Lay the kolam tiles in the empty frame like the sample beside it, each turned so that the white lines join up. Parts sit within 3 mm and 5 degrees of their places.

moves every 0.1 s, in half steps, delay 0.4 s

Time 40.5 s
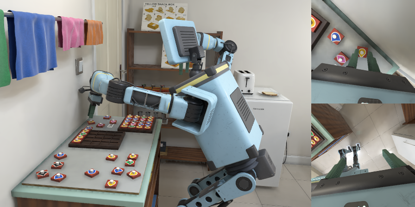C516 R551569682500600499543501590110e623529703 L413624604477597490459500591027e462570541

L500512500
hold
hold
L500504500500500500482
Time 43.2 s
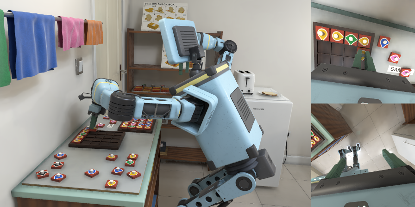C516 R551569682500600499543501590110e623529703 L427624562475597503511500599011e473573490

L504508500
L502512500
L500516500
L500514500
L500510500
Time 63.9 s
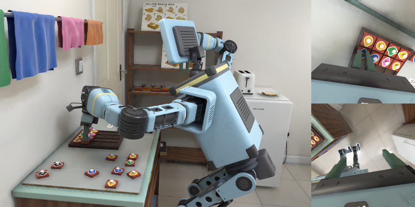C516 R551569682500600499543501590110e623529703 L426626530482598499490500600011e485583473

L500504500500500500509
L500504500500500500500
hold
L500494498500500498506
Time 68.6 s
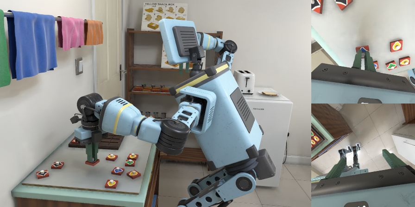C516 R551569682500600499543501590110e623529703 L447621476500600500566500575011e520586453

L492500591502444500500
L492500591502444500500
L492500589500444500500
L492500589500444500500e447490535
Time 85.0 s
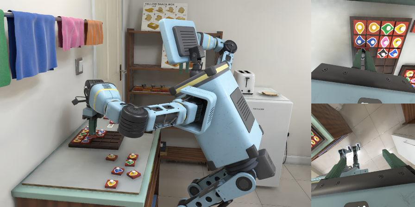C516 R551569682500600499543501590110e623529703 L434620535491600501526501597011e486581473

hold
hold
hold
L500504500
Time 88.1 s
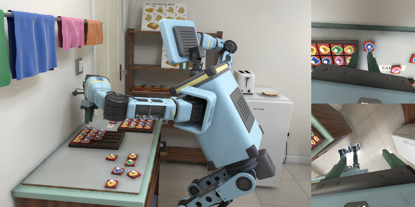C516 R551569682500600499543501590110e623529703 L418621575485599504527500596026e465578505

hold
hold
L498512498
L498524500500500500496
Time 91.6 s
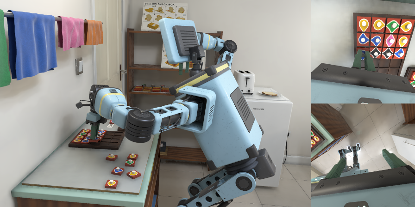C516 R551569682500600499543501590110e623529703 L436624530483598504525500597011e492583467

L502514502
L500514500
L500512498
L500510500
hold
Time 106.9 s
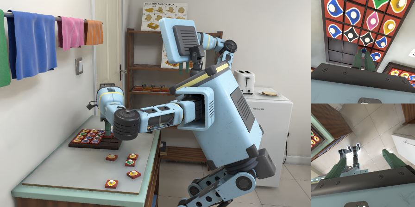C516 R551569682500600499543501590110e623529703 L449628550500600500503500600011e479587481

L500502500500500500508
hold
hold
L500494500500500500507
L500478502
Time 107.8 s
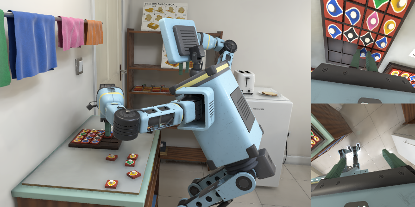C516 R551569682500600499543501590110e623529703 L449627550500600500503500600020e479587480

L493496627500510500500
L495500627500508500500
L494500623500508500500
L494500613500508500500
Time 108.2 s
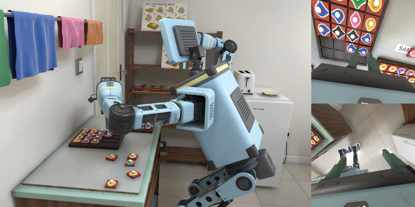C516 R551569682500600499543501590110e623529703 L448621563500600500507500600026e471584492

L496504597502508502500e492490589
L497508577502506502500
L496510551502504502500
L498518522
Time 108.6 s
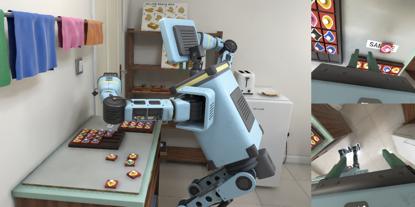C516 R551569682500600499543501590110e623529703 L446621591501600499513501599026e462584518

L498516504
L500508498500500500500
hold
L500500500
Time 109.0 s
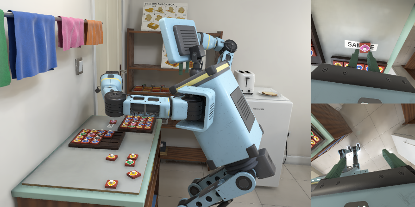C516 R551569682500600499543501590110e623528703 L445622608500600500518500598026e460583534

hold
L500506500
L500516500
L500526500500500500497
L500528500
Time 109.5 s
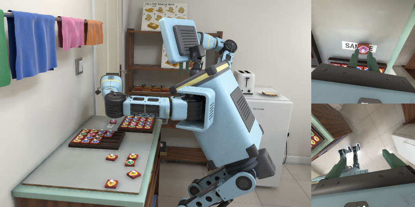C516 R551569682500600499543501590110e623528703 L445625609500600500518500598026e460584535

L500522500500500500496
L500514500
hold
L500502500
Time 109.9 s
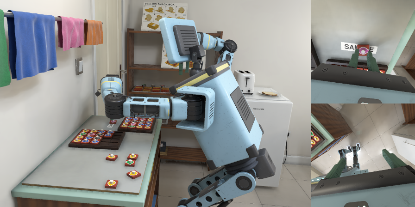C516 R551569682500600499543501590110e623528703 L445628609500600500518500598023e460586534

L500502500500500500482
hold
hold
hold
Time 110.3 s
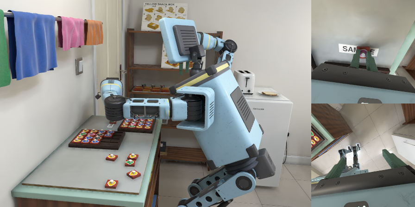C516 R551569682500600499543501590110e623528703 L445631609500600500518500598019e461587534

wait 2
L500484498500498500500
L501466494500490500500
L502450472500472500500
L501446444500454500500e501458446
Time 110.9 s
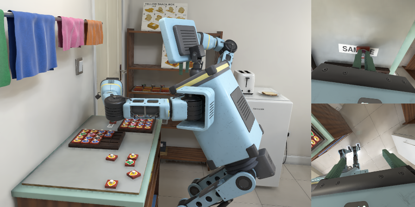C516 R551569682500600499543501590110e623528703 L445631609500600500518500598011e460587534

L501462420500446500500e505460419
L504486407500444500500e510482409
L504500401500444498500
L502498402500444498500
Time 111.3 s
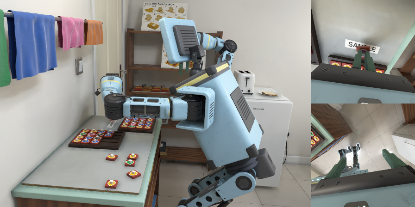C516 R551569682500600499543501590110e623528703 L445623605500600500503500600011e460585532

L504500401500444500500
L504500401498444500500
L504500401498446500500
L504500401500444500500
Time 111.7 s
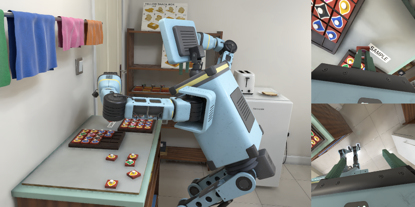C516 R551569682500600499543501590110e623529703 L446620584500600501461500592011e463580513

L502500403500444500500e549498419
L502502405500446498500
L503508419500454498500
L503514436500462500500
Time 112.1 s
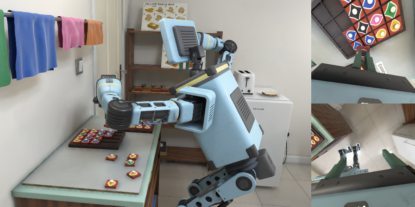C516 R551569682500600499543501590110e623529703 L447620562500600500426500568011e470581493

L501518462500478500500
L499518488498492500500
L498512500
hold
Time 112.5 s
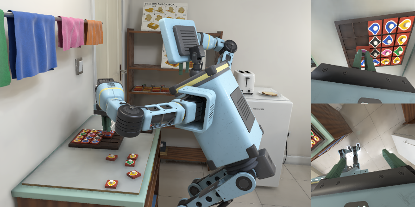C516 R551569682500600499543501590110e623529703 L448621543500600500406500535011e482582477

hold
hold
L500504502
L500510502502498500500
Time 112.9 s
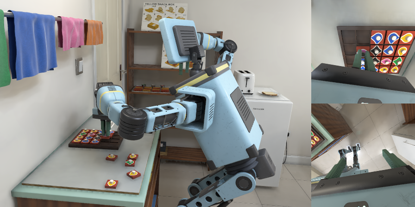C516 R551569682500600499543501590110e623529703 L448624539500600499404500528011e485583473

L500514500
L500516498
L500514500
L500510500
hold
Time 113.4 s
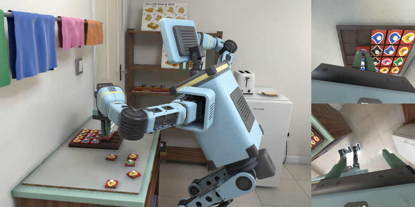C516 R551569682500600499543501590110e623529703 L448625540500600500404500527011e485583473

hold
L500502502500500500510
L500502502500500500509
hold
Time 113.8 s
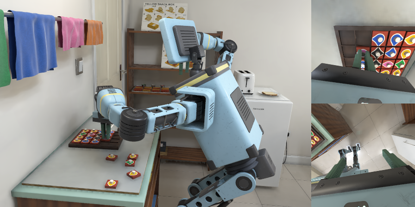C516 R551569682500600499543501590110e623529703 L448628539500600500404500527011e486584473

L500502500
L500500500500500500507
L500488500
L503472494
L519464464
L536466431
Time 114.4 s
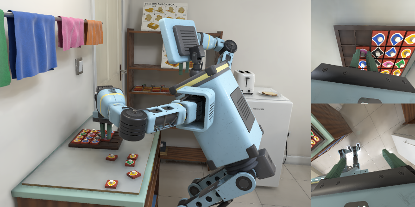C516 R551569682500600499543501590110e623529703 L448628540500600500404500527020e485584473

L548482408
L553494397
L555500395
L557500393e614512446
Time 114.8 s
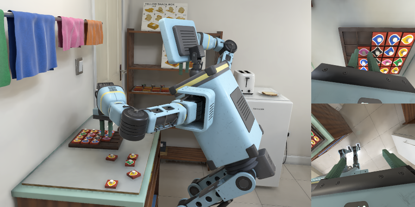C516 R551569682500600499543501590110e623529703 L450623536500600500404500527027e488583471

L557502393
L557502395
L557502393e629476479
L555500395e630450491
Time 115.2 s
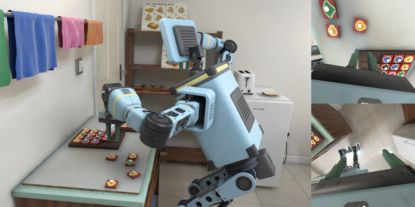C516 R551569682500600499543501590110e623529703 L461620515500600500404499527027e510583456

L552498403e609460503
L547500412e591488506
L536506429
L526512448
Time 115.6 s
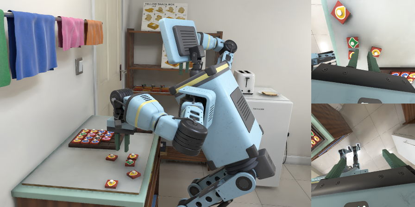C516 R551569682500600499543501590110e623529703 L474621491500600501404500527027e538583449

L514516471
L505516492
L500510500
hold
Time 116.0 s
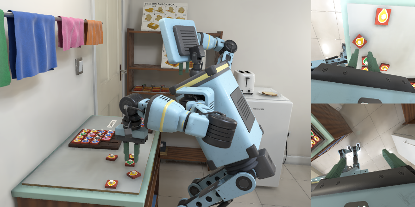C516 R551569682500600499543501590110e623529703 L485621472500600500404500527027e558579451

hold
hold
L500512500
L500526498500500500496
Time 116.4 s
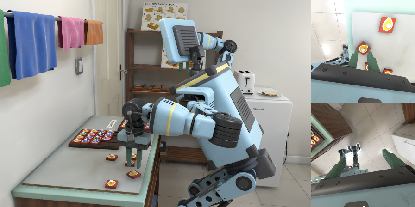C516 R551569682500600499543501590110e623529703 L487624468500600500404500527027e562579451

L500528498e502512500
L500526500500500500495
L498518500
L498510500
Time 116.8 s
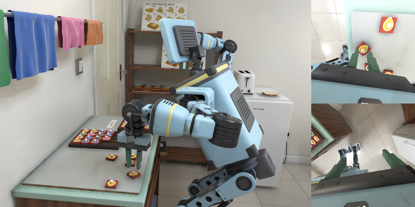C516 R551569682500600499543501590110e623529703 L487626468500600500404500527027e562579451

L500506500
L500506500500500500482
hold
hold
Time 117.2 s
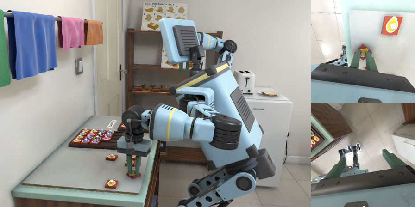C516 R551569682500600499543501590110e623529703 L487630468500600500404500527018e562580451

hold
hold
hold
L498488500
L497468506500504500500
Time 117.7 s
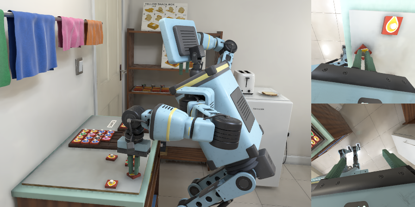C516 R551569682500600499543501590110e623529703 L487630468500600500404500527011e562580451

L481450532500518500500
L463446561500530500500
L445466587500536498500e409476492
L435488604500538500500e387486498
L431500610500540500500e370504507
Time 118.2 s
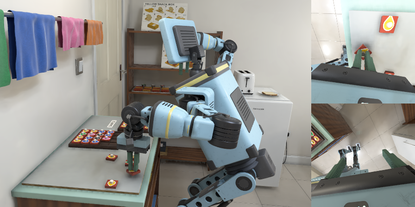C516 R551569682500600499543501590110e623529703 L486626469500600500405500530011e562579451

L429500612500540500500e363520516
L431500610502540500500
L431498608502540502500
L437500604500536502500
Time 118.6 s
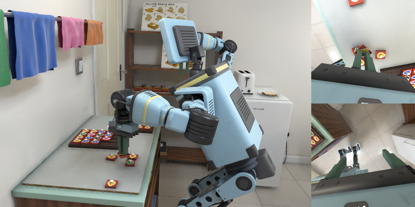C516 R551569682500600499543501590110e623529703 L473620489500600500417500556011e542576450

L442502595500534500500
L451506579500528500500
L463512559500522502500
L481518532500512502500
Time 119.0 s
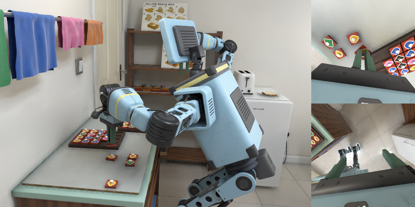C516 R551569682500600499543501590110e623529703 L458620513500600500437500578011e511581456

L495520508500504500500
L500512500
hold
hold
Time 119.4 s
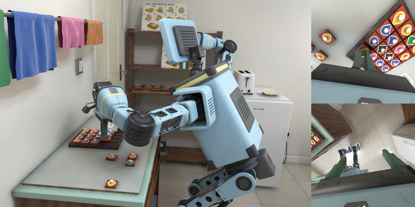C516 R551569682500600499543501590110e623529703 L448622529500600500454500589011e492586467

L500504498
L500510498
L500514498
L500514500
L500512500
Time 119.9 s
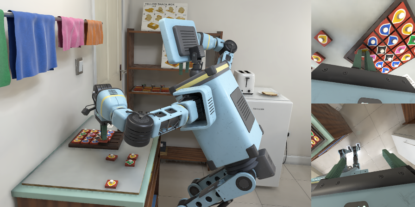C516 R551569682500600499543501590110e623529703 L448624529500600500454500589011e491587468

L500510500
hold
L500502500
hold
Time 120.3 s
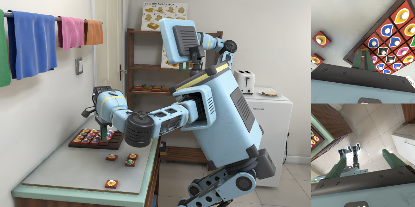C516 R551569682500600499543501590110e623529703 L448627529500600500454500589011e491587468

hold
L500502500500500500510
L500502500500500500508
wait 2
L500494500500500500507e498490500
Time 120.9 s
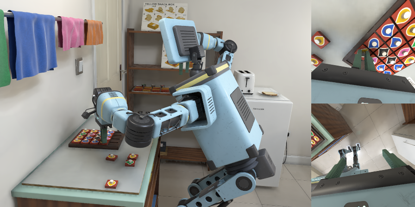C516 R551569682500600499543501590110e623529703 L448628529500600500454500589011e492587467

L500480500
L504468480500498500500
L515466442500494500500
L524472410500492500500
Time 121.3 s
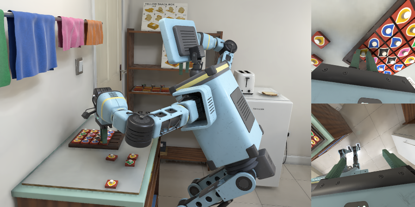C516 R551569682500600499543501590110e623529703 L448628529500600500454500589019e492587467

L531488393500492500500
L530498385500492500500
L530500385500492500500
L532500383500490500500
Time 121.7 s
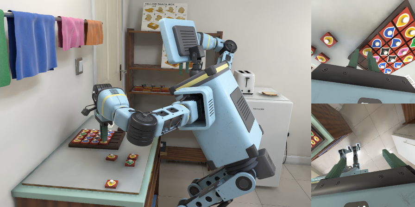C516 R551569682500600499543501590110e623529703 L449622523500600500452500588026e496584464

L532500383500490500500e592486476
L530500385500492500500e583496483
L530500385500492498500
L529502389500492498500
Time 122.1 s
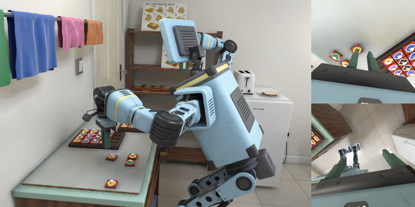C516 R551569682500600499543501590110e623529703 L456620499500600500447500585026e517579454

L526502399498492500500
L523504414498492500500
L518508432500494500500e528502500
L510512455e512510499
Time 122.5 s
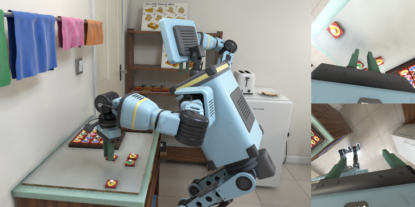C516 R551569682500600499543501590110e623529703 L463620472500600501441500581026e536577450

L504516480e506506499
L500514498
hold
hold
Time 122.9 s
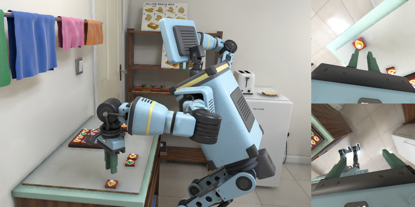C516 R551569682500600499543501590110e623529703 L469621453500600501437500578026e545576450

L500500500
hold
L500506500
L498518500
